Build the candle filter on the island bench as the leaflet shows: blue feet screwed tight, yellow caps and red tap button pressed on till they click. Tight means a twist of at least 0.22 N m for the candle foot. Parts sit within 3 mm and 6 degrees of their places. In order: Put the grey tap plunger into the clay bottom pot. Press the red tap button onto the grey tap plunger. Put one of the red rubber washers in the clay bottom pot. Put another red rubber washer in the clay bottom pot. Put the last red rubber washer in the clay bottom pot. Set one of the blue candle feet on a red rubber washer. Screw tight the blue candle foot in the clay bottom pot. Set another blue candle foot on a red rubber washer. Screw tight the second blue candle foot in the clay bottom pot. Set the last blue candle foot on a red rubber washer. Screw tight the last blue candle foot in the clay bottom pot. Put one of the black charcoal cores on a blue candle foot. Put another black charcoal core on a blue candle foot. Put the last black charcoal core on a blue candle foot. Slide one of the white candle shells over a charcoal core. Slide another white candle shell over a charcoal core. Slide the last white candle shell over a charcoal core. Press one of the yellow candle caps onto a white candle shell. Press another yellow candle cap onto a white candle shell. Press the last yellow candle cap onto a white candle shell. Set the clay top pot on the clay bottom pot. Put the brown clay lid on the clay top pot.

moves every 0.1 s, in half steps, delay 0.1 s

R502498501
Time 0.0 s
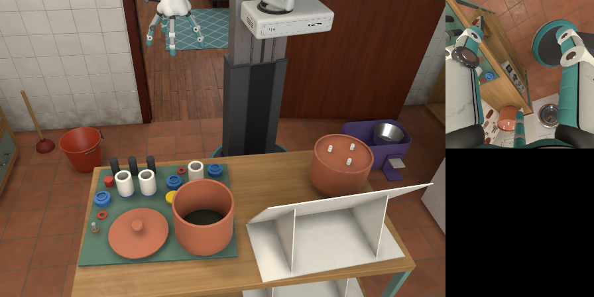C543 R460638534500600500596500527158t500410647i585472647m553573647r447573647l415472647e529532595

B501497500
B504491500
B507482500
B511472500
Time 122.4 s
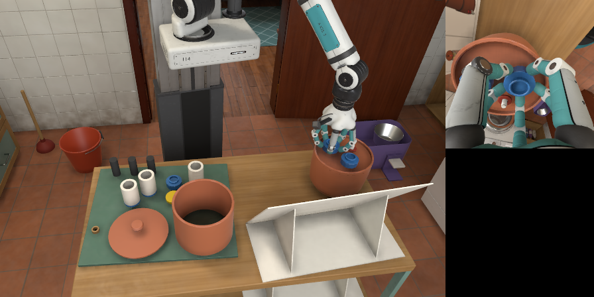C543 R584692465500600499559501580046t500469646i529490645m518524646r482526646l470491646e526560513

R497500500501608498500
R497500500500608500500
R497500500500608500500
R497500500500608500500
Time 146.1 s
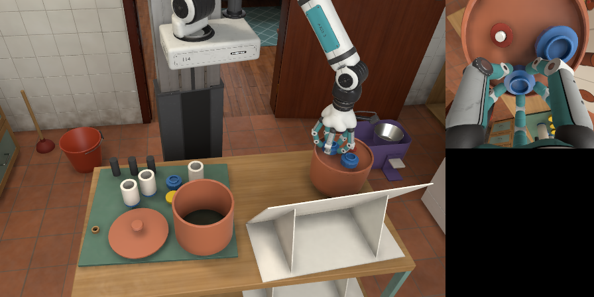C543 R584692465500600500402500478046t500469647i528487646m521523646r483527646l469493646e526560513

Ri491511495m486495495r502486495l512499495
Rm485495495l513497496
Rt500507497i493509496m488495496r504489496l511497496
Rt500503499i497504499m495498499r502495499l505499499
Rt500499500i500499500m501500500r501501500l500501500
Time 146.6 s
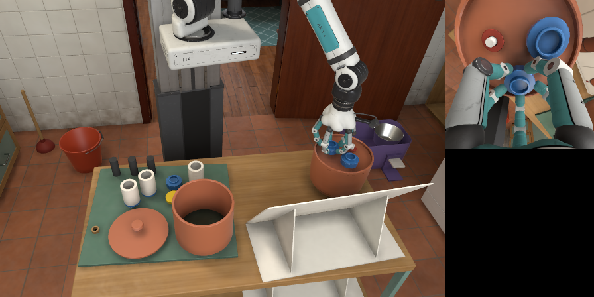C543 R584692465500600500402500481047t500468647i528487646m522523647r482526647l469493646e526560513

Rr500501500l499501500
Rt500499500i501500500m500501500l499500500
R497498500m499502500r499501500l499499500
Rt500498500i502501500m500503500r498502500l498499500
Rt500497500i503500500m501503500r498503500l497499500
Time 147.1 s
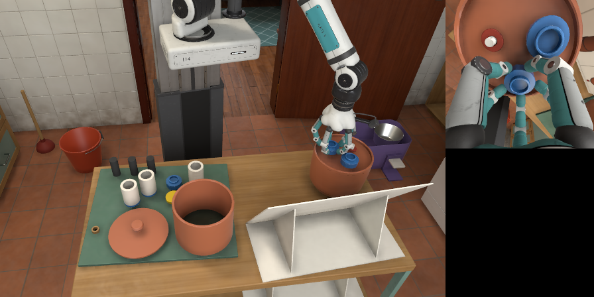C543 R584692465500600500402500482050t500466647i530485647m523524647r482528647l467493646e526560513

Rr499502500
Ri502500500m501502500r499501500l499499500
R496496502i502502500m499502500r499500500l500498500
R490472503
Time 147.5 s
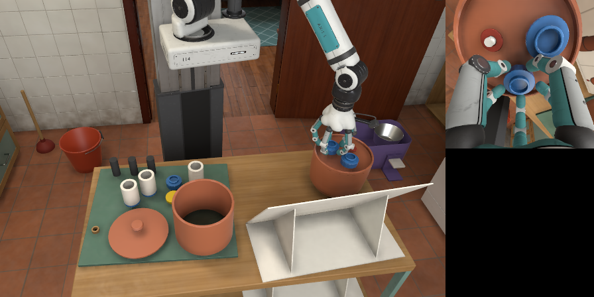C543 R584692465500600500402500482056t500464647i533486647m524527647r480530647l465491646e526560513

R479444501m499502500r499500500
R448448498500494500500i501501500m499501500r499500500l500499500
R415472494500486500500i501501500m499501500l500499500
R398496494500474500500i501501500l500499500
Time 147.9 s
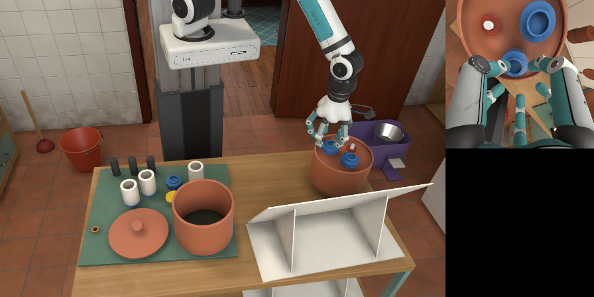C543 R571683464500600500403500475057t500464647i534488647m522529647r479530647l465490646e518552515

R395510494500464500500l500499500
R395516494500458500500
R395516494500456500500
R393516494499454502500
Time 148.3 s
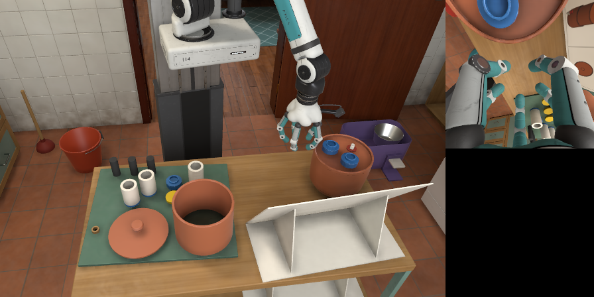C543 R552687463501600500414501450057t500464647i535488647m522529647r479530647l466489646e508547514

R393516494499454502500
R394516495499456502500
R395516494500456500500
R395516494502454501500
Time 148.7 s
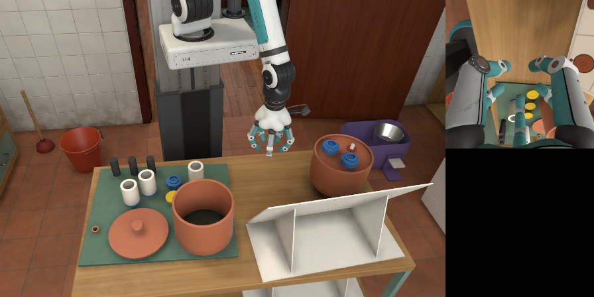C543 R526691461501600500438501421057t500464647i535488647m522529647r479530647l466489646e499544512

R393516494500454503500
R393516494499456502500
R395516494499456502500
R395516494499456502500
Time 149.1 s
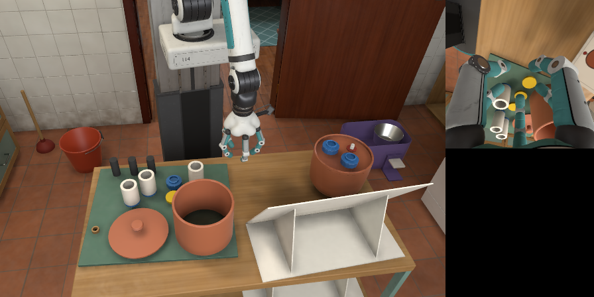C543 R507694460500600500464500407057t500464647i535488647m522529647r479530647l466489646e489544508

R394518495500454500500
R394516493500454500500
R395516494499456502500
R394516495499456502500
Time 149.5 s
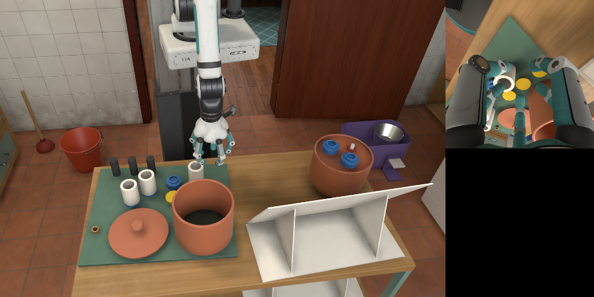C543 R484698458501600500496500400057t500464647i535488647m522529647r479530647l466489646e478545504

R394518495500456503500
R397522492499462502500
R404528493499472502500
R428540497499484502500
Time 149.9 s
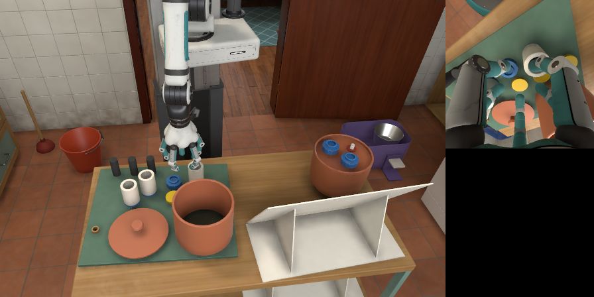C543 R462703457501600500524500403057t500464647i535488647m522529647r479530647l466489646e466548499

R460552499
R484542500500498503500
hold
hold
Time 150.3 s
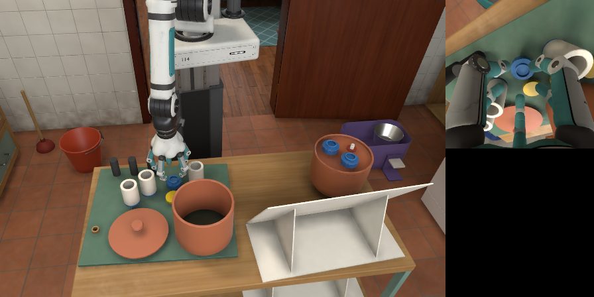C543 R457711456500600500527500404057t500464647i535488647m522529647r479530647l465489646e463554494

hold
hold
hold
hold
R502500501
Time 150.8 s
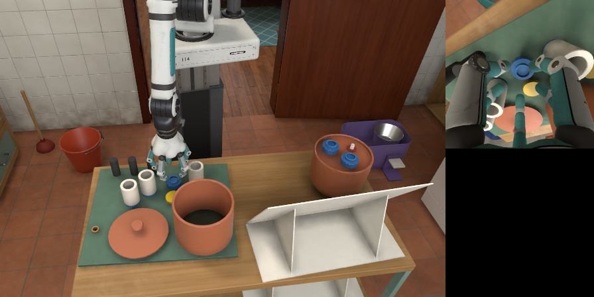C543 R457711456500600500527500404057t500464647i535488647m522529647r479530647l465489646e463554494

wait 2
R499498502
hold
R499506502t500498500i502500500m501502500r498501500l498499500
R500524503t500494500i505499500m503505500r496504500l495498500
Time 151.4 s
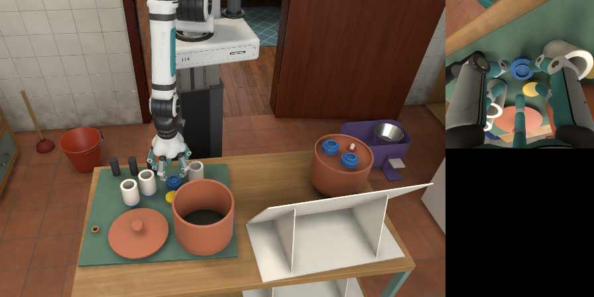C543 R457713456500600500527500404058t500463647i535488647m522530647r478530647l465489647e463554493

R500540503l495498500
R499544502
R499538502
R499530504498500499500
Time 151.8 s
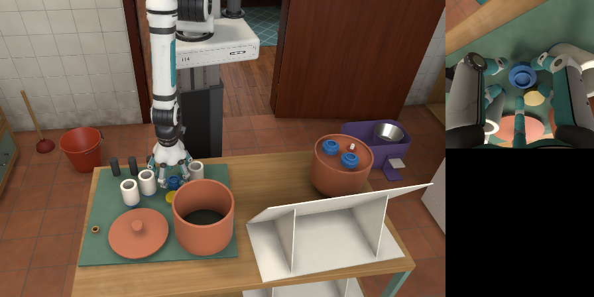C543 R457722456500600500527500404068t500458647i539487647m525534647r475534647l460487647e462561487

R500520503
R499508502
hold
hold
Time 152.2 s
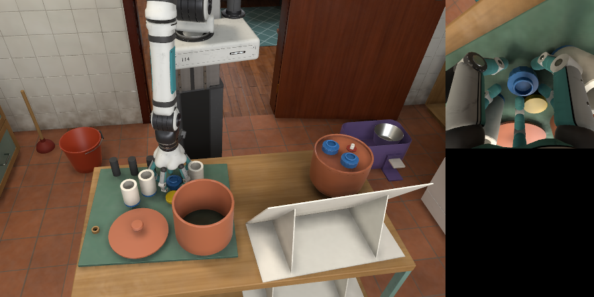C543 R457724456500600500527500404068t500458647i539487647m525534647r475534647l460487647e462563486

Rt500502500i499500500m499499500r501499500l501500500
Rt500505500i495501500m497496500r503496500l504501500
Rt500505500l505502500
Rt500503499i496501499m497496499r503496499l504502499
Rt500510497i487505496m491488496r508489496l513504496
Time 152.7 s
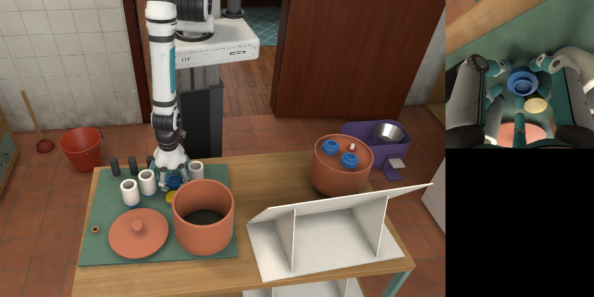C543 R457723456500600500527500404057t500463646i535488646m522530647r478529646l465489646e462563486

Rt500501500i500501500m499499500r501499500l501500500
hold
Rt500496501i505499501m503504501r497504501
Ri502499501
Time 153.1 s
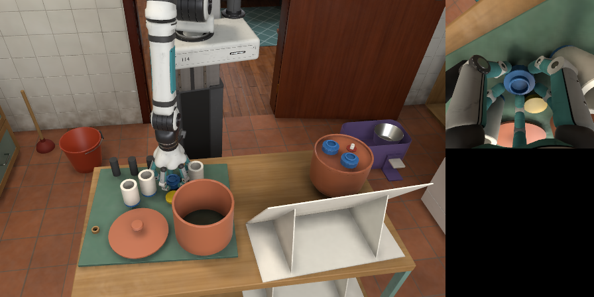C543 R457723456500600500527500404056t500463646i535489646m521529647r479529646l466489646e462563486

Rt500501500i499500500m499499500r500499500l500500501
Rt500505500i495501500m497496500r503497500l504501500
hold
Rt500505500i495501500m497496500r503497500l505502500
Rt500502500i495502500m497496500r503496500l505502500
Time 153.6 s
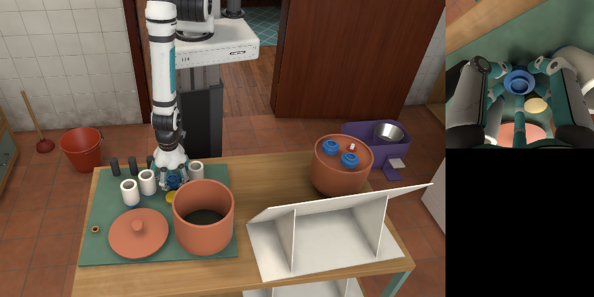C543 R457723456500600500527500404049t500468647i531490647m519526647r481527647l469490647e462563486

Ri497501499m498497499r501498499l502501499
R499500502t500506497i492503496m495493496r505493496l508503496
Rt500510496i487504494m491488494r508489494l513505494
Rt500511495i485505493m491487493r509487494l515505493
Rt500510496
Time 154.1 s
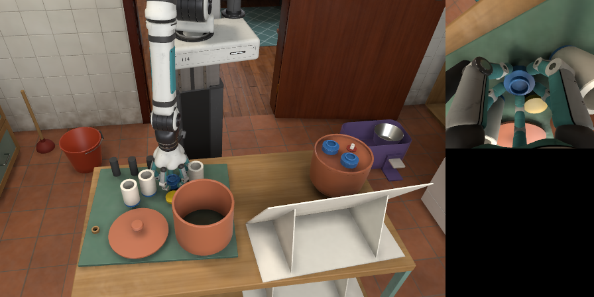C543 R457724456500600500527500404046t500469646i529490646m518525646r482526646l470490646e461563486

hold
R500486503i486504494m491488494l514505494
R500470503
R500452500
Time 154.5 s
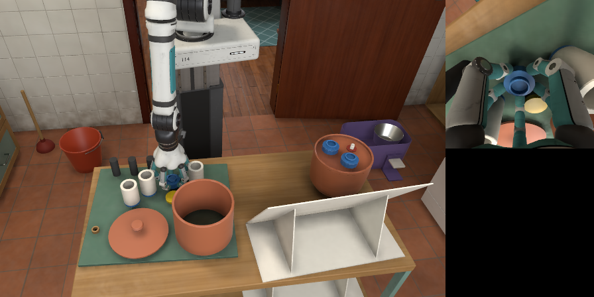C543 R457722456500600500527500404046t500469646i529490646m518525646r482526646l470490646e462561487

R499442502
R499456502
R500480503
hold
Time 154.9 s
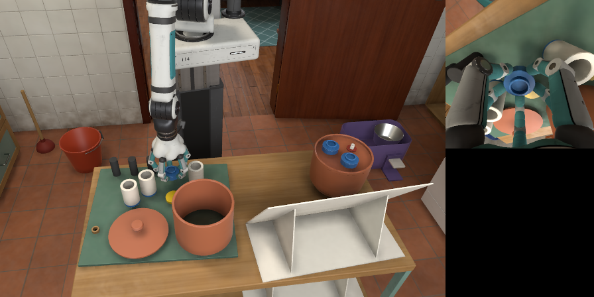C543 R457712457500600500527500404046t500469646i529490646m518525646r482526646l470490646e463555493

hold
R506466502
R519434502
R549430506500494500500
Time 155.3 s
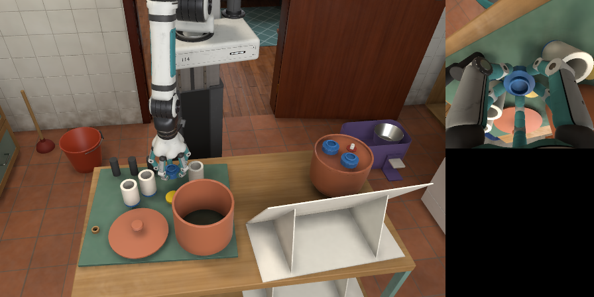C543 R458708456500600500527500404046t500469646i529490646m518524646r482526646l470490646e464550498

R577446509500482500500
R591464508500458500500
R593476507501436498500
R593482507501426498500
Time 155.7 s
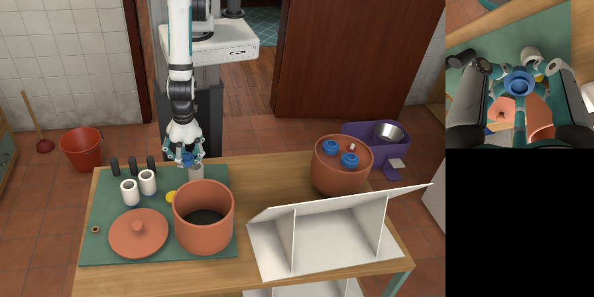C543 R475698458500600499547500412046t500469646i529490646m518524646r482526646l470490646e475544505

R592482509501424498500
R591482508500422500500
R591482508500422500500
R592484509501424498500
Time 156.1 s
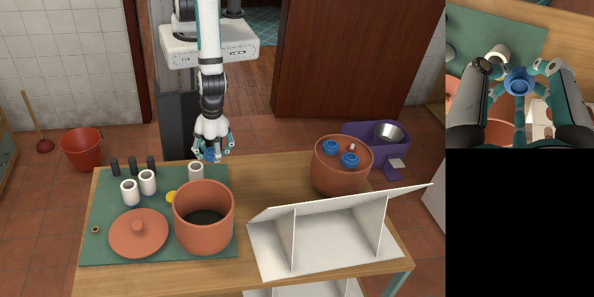C543 R497694459499600500591501458046t500469646i529490646m518524646r482526646l470490646e485543508

R592484509500424497500
R591482508500424497500
R591482508501424498500
R589482509501424498500
